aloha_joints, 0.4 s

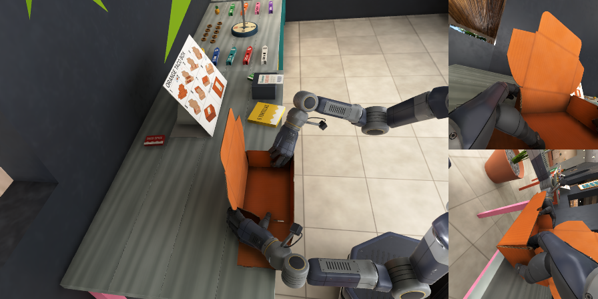R joints 13 51 -38 74 60 -79 -87, 598 -17 37, 53 9 -84, -27 96 -7, 12, tips 17 34 124, 23 62 124, 6 60 123, -10 44 56, -21 42 51. L joints 30 18 -7 80 80 -53 -20, 604 220 31, 44 -80 -40, -88 -28 -39, 96, tips 24 15 122, 21 -105 124, 4 -107 125, -13 -107 122, -28 -105 102. Torso joints 447. Base. Camera 354 710 874, 37 -60 -70, -90 -42 -12
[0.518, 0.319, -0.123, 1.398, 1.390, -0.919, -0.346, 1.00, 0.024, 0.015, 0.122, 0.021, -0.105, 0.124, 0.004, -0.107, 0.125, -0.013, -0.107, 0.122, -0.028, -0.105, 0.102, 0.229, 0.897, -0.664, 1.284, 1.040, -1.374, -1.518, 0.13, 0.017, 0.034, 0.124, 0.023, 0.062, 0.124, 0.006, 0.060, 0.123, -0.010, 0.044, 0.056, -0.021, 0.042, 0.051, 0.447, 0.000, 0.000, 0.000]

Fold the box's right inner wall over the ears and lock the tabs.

[0.506, 0.279, -0.120, 1.398, 1.439, -0.894, -0.449, 1.00, 0.011, 0.019, 0.119, 0.021, -0.096, 0.126, 0.004, -0.106, 0.125, -0.013, -0.107, 0.122, -0.028, -0.104, 0.102, 0.226, 0.899, -0.662, 1.283, 1.045, -1.374, -1.515, 0.00, 0.015, 0.061, 0.112, 0.022, 0.055, 0.122, 0.005, 0.055, 0.121, -0.010, 0.043, 0.057, -0.021, 0.042, 0.051, 0.447, 0.000, 0.000, 0.000]
